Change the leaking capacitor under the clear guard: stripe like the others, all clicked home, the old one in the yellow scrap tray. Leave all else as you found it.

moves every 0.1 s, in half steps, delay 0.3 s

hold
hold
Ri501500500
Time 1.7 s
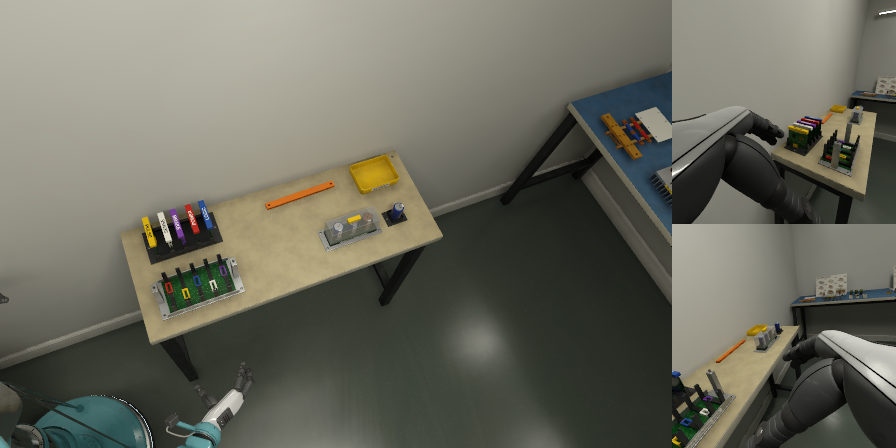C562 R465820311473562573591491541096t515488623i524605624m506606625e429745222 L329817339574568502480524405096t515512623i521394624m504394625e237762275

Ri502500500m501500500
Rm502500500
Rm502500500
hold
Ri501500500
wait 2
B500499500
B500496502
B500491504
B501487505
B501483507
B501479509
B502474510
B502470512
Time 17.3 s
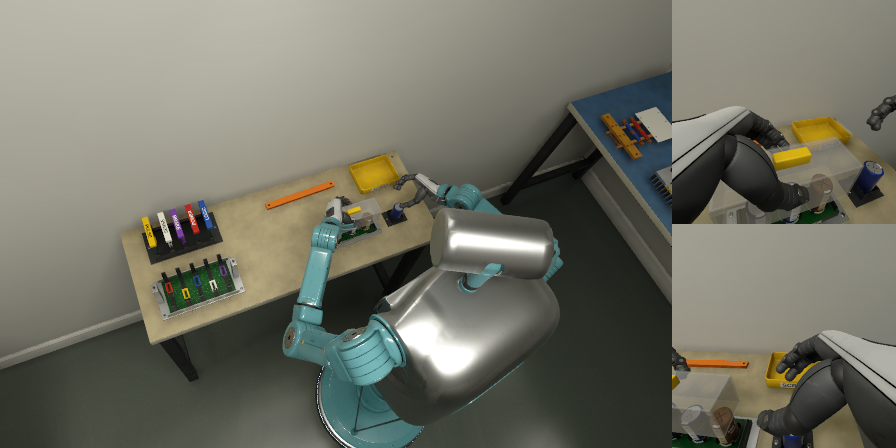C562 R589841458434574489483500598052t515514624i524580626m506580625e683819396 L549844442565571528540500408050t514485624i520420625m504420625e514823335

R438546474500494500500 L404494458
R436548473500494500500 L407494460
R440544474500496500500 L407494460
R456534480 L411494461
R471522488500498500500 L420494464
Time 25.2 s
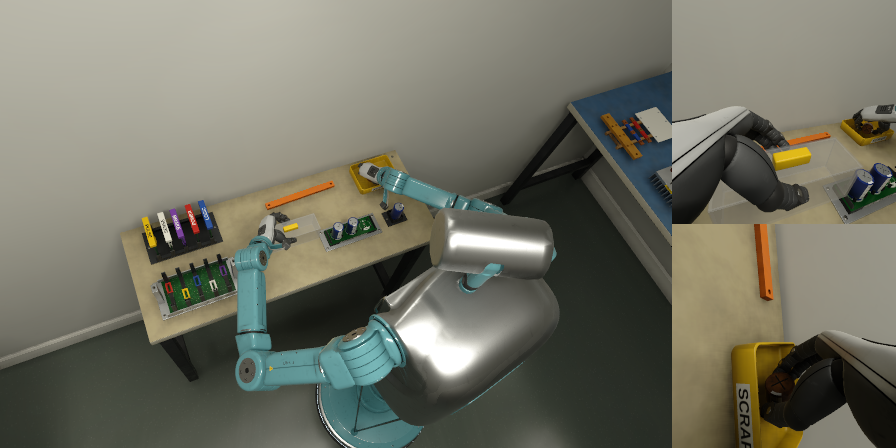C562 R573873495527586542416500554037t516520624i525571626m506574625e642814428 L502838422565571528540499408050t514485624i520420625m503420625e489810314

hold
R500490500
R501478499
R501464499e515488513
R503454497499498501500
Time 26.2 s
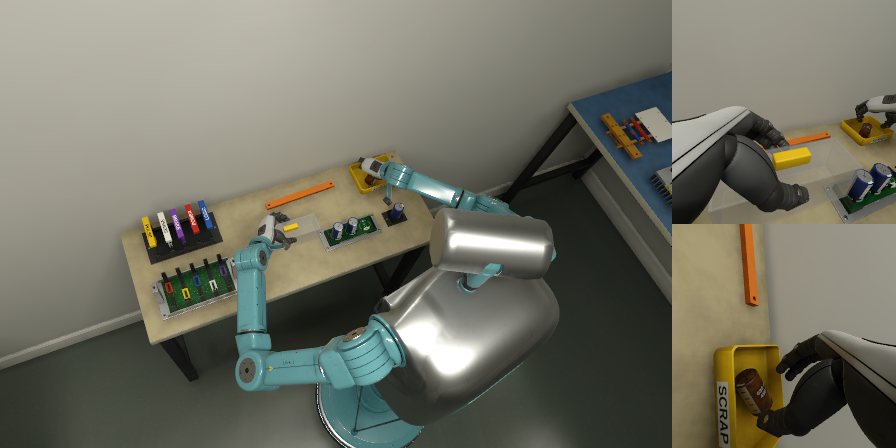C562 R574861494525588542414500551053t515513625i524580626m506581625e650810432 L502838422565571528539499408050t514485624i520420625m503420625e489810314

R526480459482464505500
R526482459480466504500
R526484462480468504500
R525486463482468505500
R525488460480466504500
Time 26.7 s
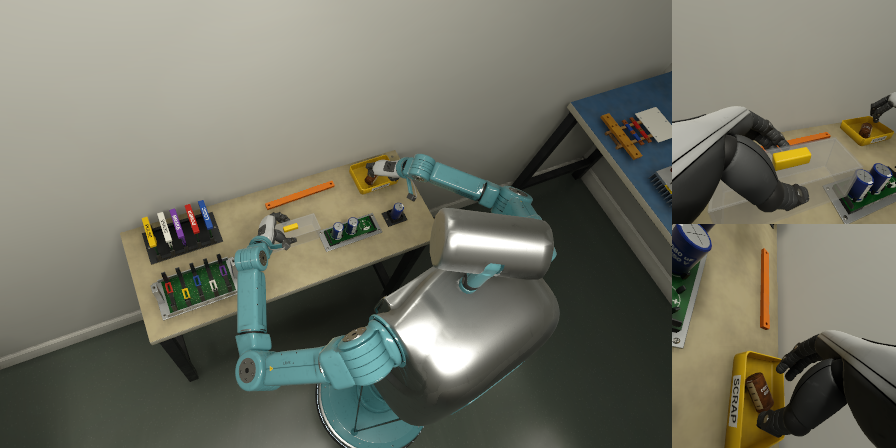C562 R580855483510594533403502524053t515513625i524580626m506581625e665803435 L502838422565571528539499408050t514485624i520420625m503420625e489810314

R526496459480464501500
R525502460480464498500
R525510460480466498500
R525512460480466498500
R522512463481468497500
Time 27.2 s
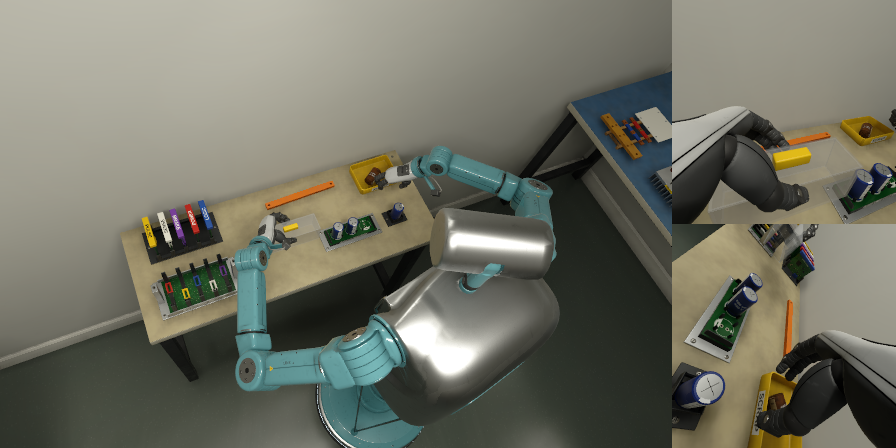C562 R586852472500598518400501492053t515513625i524580626m506581625e674796437 L502838422565571528539499408050t514485624i520420625m503420625e489810314

R518510468484472497500
R513508477490480496500
R509506484493488496500
R504504493496494499500
hold
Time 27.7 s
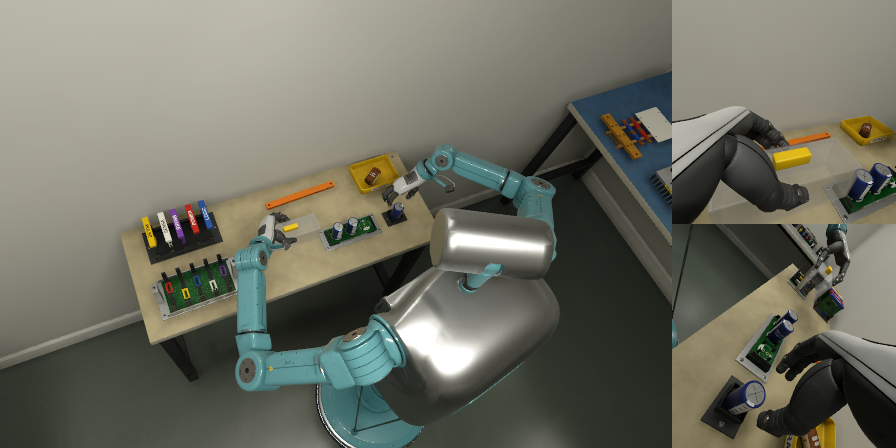C562 R592855462499600502406500465053t515513625i524580626m506581625e674795437 L502838422565571528540499408050t514485624i520420625m503420625e489810314

hold
hold
R501506501
R501516501t500505500i500497500m500497500
R501526501t500507500i500495500m500495500
R501534501501498499500i500495500m500495500
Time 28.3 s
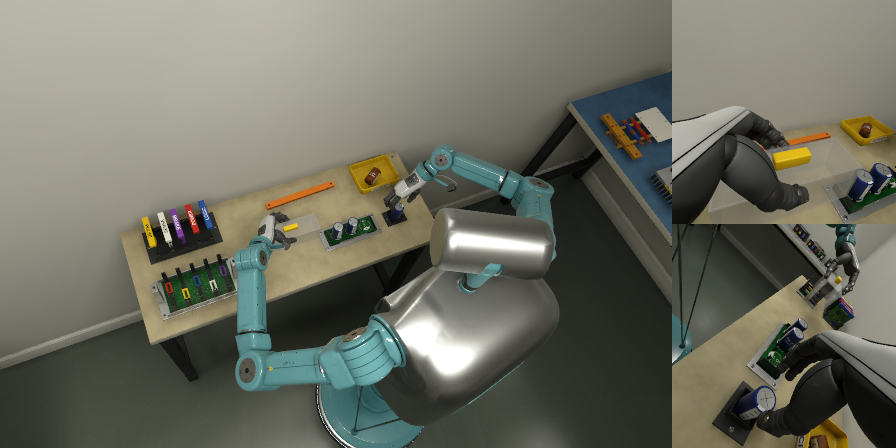C562 R592856460500600500408500461053t515513625i524580626m506581625e673796437 L502838422565571528540499408050t514485624i520420625m503420625e489810314

R500536500t500505500i500494500m500495500
R500534500t500504500i500494500m500495500
R500526500t500504500i500494500m500495500
R500516500t500504500i500494500m500495500
R501508501t500505500i500494500m500495500
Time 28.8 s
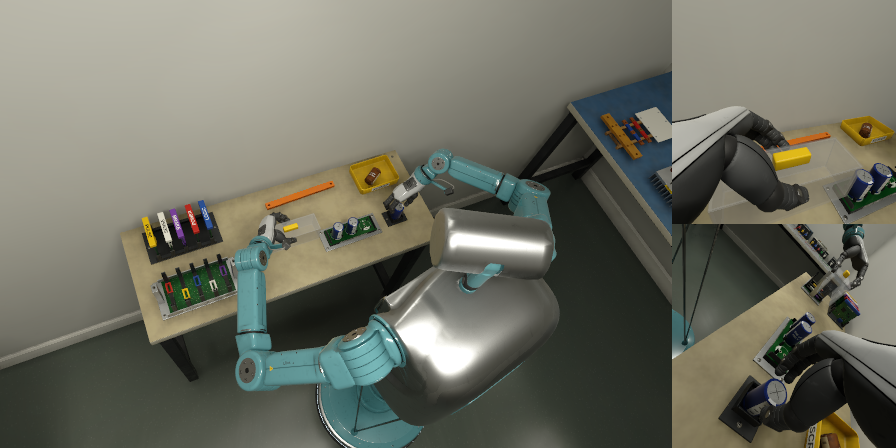C562 R593864461500600500408500460039t515520625i524573626m506575625e671799435 L502838422565571528540499408050t514485624i520420625m503420625e489810314

Rt500499500i500499500m500495500
R500502500m500495500
Rt500506499i500495499m500498499
Rt501516497i499491498m500496498
Rt501519496i499490498m500495498
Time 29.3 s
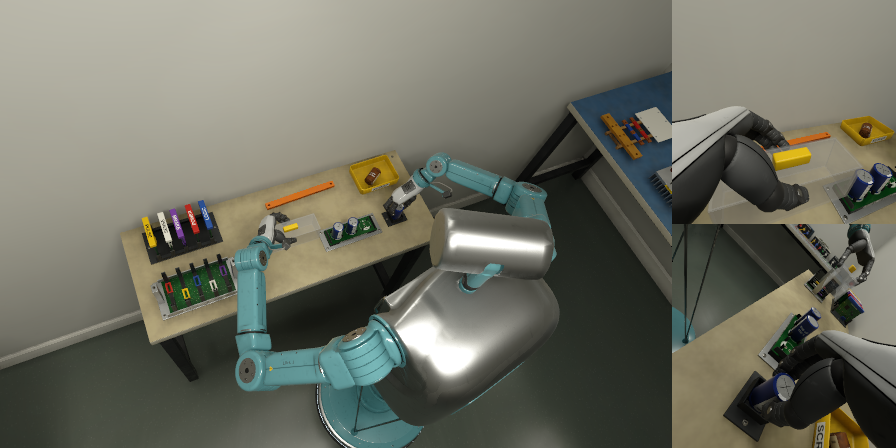C562 R593867461500600501408501460032t515522625i524568626m506568626e670800435 L502838422565571528540499408050t514485624i520420625m503420625e489810314

Rm500495498
Rm500494498
R500498500t502517495i498490497
R500492500500506500500
R500482500500512500500
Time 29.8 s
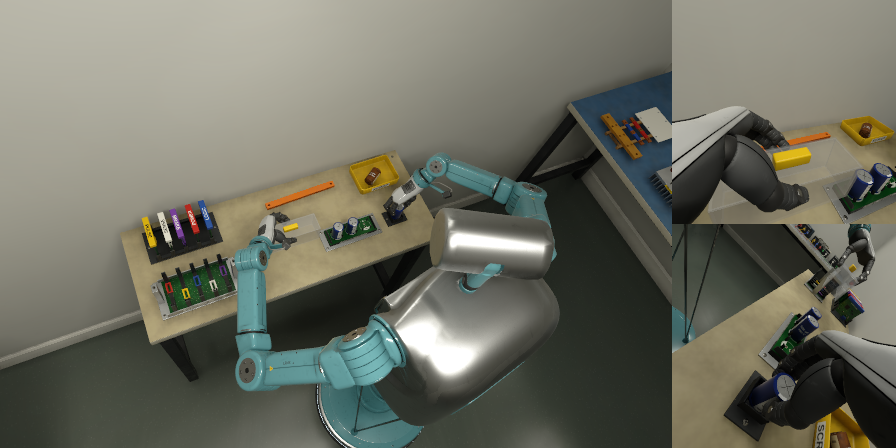C562 R593867461500600500408501460028t515524625i524567626m506567625e670800435 L502838422565571528539499408050t514485624i520420625m503420625e489810314

R500466500500520500500
R497454500500528500500
R491454498500534500500t503518495i499489497m500493497
R487462494500536500500t503520495i499488497m500492497
R481476491499536501500t503522494i498487497m500491497
